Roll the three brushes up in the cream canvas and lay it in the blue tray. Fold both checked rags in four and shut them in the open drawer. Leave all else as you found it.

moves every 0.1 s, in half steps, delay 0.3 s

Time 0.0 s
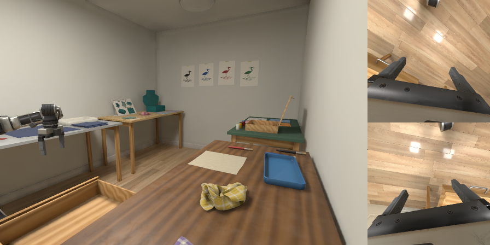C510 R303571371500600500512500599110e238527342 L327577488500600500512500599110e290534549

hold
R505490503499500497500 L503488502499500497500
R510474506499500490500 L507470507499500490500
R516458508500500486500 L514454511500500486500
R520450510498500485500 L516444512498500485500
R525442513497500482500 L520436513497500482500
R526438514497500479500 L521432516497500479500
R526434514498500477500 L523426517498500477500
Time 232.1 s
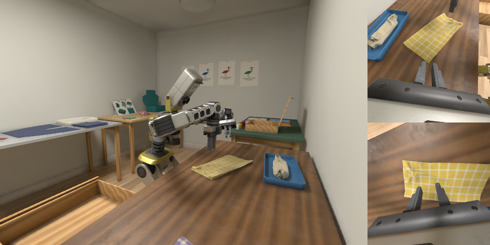C510 R537574486498600500557501582034e479534446 L573572547486563424407517531015e573561656

R540494523500520500500 L507480511494518517500
R538494522501518498500 L505482510493516515500
R533496519501514498500 L505486508495512511500
R519498512 L504492505497508508500
R505500503500502500500
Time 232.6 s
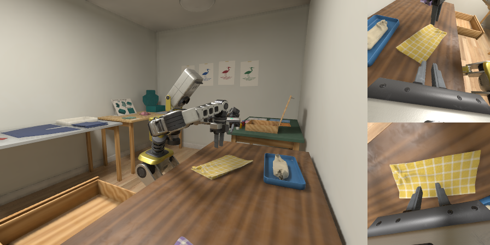C510 R547572492498600500572502570034e489530451 L575566550463554424411503545015e572563656

L498500499500500500500
hold
R500502500500500500528
R502516497
R503532492498502499500
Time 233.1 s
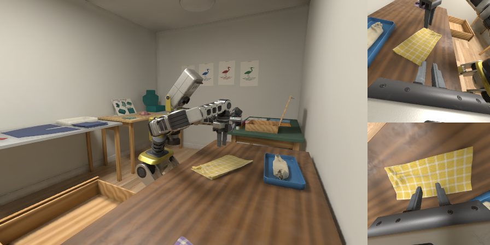C510 R551571494498600500575501566034e493530453 L575564551457550425413500549015e573564654

R504544490
R503550492501502498500
R504556493501502498500
R503558492499502497500
R502556494
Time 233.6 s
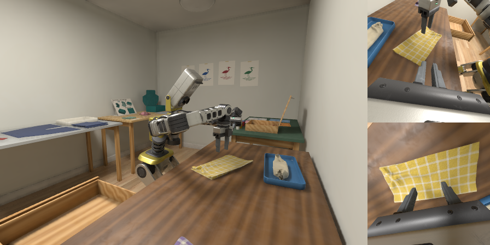C510 R551579492499600500576501565062e493533452 L575564551458550425413500549015e573564654

R502554494
R502548497e501514498
R501538498
R501520498
hold
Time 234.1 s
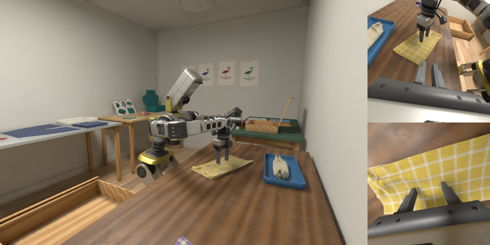C510 R552595491500600500577500564062e492540450 L575564551458550425413500549015e573564654

hold
hold
hold
R500504500
R500506500
R500508500
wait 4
R500506500500500500493
hold
R498506499500500500493
hold
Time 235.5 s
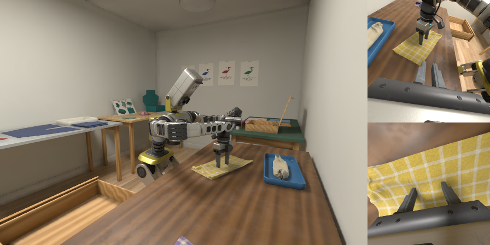C510 R552598490500600500577500564062e492542450 L575564551458550425413500549015e573564654

R500506500500500500493
hold
R500506500499500502493
hold
R498506499502500501493
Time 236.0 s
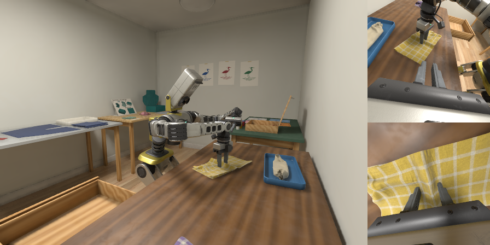C510 R552598490501600500577500564042e492542449 L575564551458550425413500549015e573564654

hold
R498508499500500500493
hold
R500506500499500502493
hold
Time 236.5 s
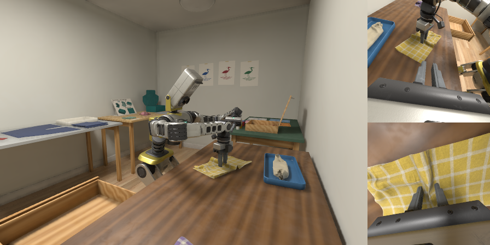C510 R552598490500600500577500564029e492542449 L575564551458550425413500549015e573564654

R499508502500500500494
hold
R498508499499500502496
hold
R498506499502500501497
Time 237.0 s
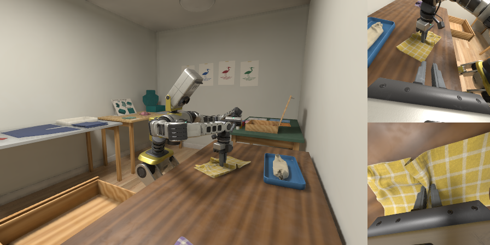C510 R552598490501600500577500564011e492542450 L575564551458550425413500549015e573564654

hold
R498508499
R498508499499500502500
hold
R498506499499500502504
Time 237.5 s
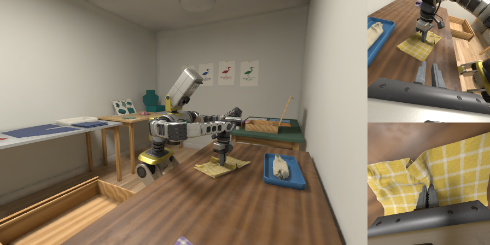C510 R552598490501600500577499564004e492542450 L575564551458550425413500549015e573564654

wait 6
R498494499
R497480498
R497464501
R499456502
R500454500
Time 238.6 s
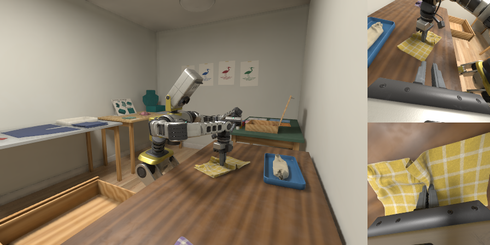C510 R552597490500600500577500564004e493542450 L575564551458550425413500549015e573564654

R500456500
R500460500
R500470500
R500482500
hold
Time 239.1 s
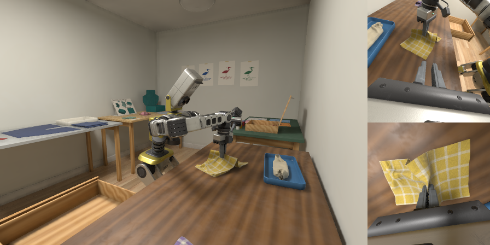C510 R552585490500600500577500564004e492537450 L575564551458550425413500549015e573564654

hold
hold
R502480501
R500458500
R500444500
R500440500
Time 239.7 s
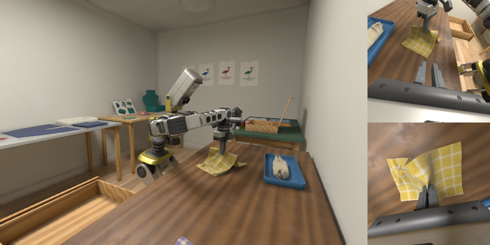C510 R552582490500600500577500564004e492535451 L575564551458550425413500549015e573564654

R498440499502502501500e501470510
R494442498502504501500e495470508
R484448492500508500500e483470504
R475454484500514500500e468466498
R466464479500514500500e459472493 L500498500
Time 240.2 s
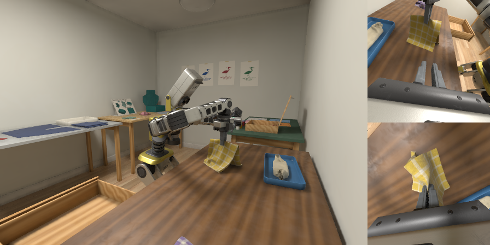C510 R552568490500600500577500564004e492529452 L575564551458550425413500549015e573564654

R465474477500512500500
R478486486
hold
hold
hold
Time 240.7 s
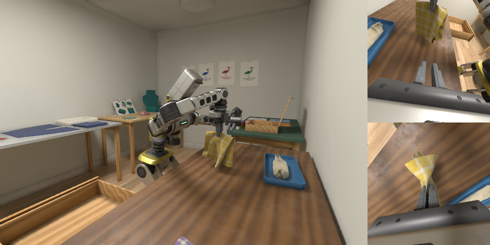C510 R544556486500600500583500555004e484522452 L575564551457550425413500549015e573564654

R500500500
hold
hold
hold
hold
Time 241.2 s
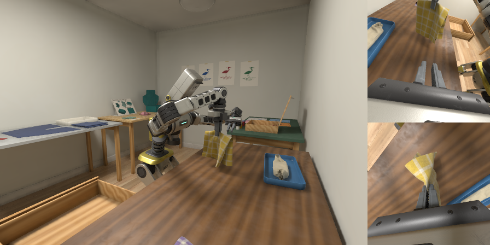C510 R543555486500600500584500555004e483522452 L575564551458550425413500549015e573564654

hold
hold
hold
hold
hold
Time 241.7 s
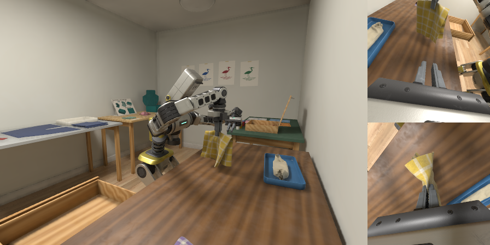C510 R543555486500600500584500555004e483522452 L575564551458550425413500549015e573564654

hold
hold
hold
hold
hold
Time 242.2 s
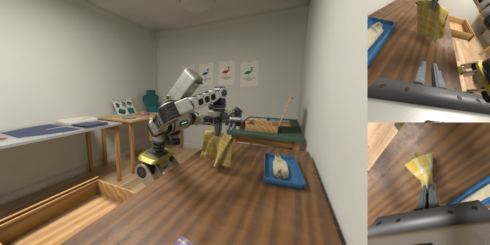C510 R543555486500600500584500555004e483522452 L575564551458550425413500549015e573564654

hold
hold
hold
hold
hold
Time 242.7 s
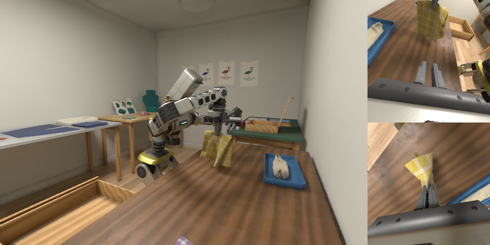C510 R543555486500600500584500555004e483522452 L575564551458550425413500549015e573564654

hold
hold
hold
hold
hold
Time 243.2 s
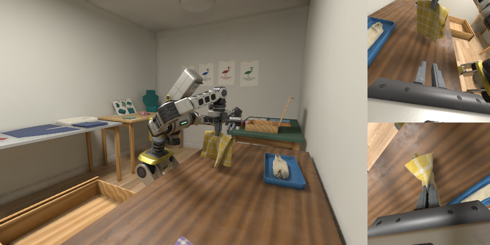C510 R543555486500600500584500555004e483522452 L575564551458550425413500549015e573564654

hold
hold
hold
hold
hold
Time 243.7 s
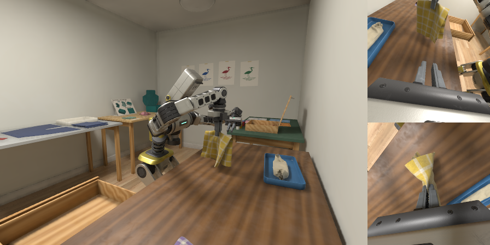C510 R543555486500600500584500555004e483522452 L575564551458550425413500549015e573564654

hold
hold
hold
hold
hold
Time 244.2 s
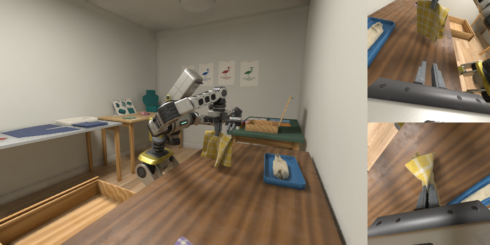C510 R543555486500600500584500555004e483522452 L575564551458550425413500549015e573564654

hold
hold
B497500503
B489500511
B478500521
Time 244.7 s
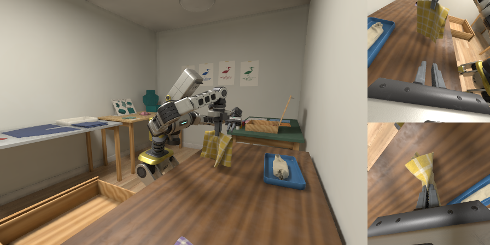C510 R543555486500600500584500555004e483522452 L575564551458550425413500549015e573564654

B467499531
R499498502 B458498540
L499500502 B451498547
B445498553
R501500503 B439497558
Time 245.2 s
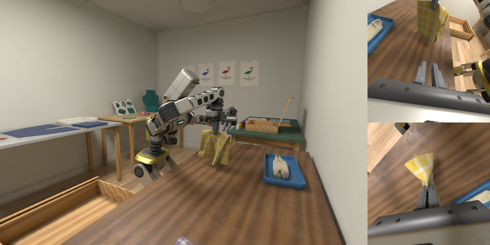C510 R541556494500600500580500560004e483522456 L568564561462550422410500544015e560564664

L499498502 B436496561
B435496563
B435496563
B436496562
B439496559
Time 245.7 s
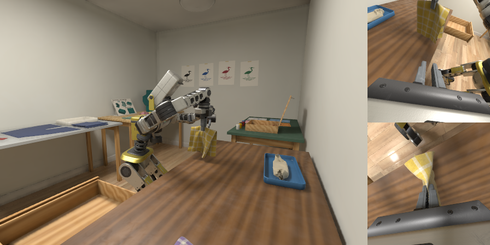C510 R526555521500600500566500575004e478522472 L539564593479550416403500524015e509564691

B444497554
R501500498 B451498547
L501502498 B459499540
R501500498 B467499532
B477499523
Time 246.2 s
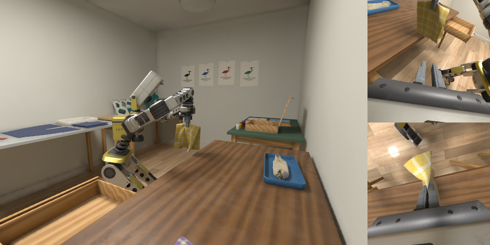C510 R504555547500600500547500588004e468522488 L500564619499550414400500501015e448564708

L501500498 B487500513
R502502497 L504500498 B496500503
B500500494
B501500485
B500500477
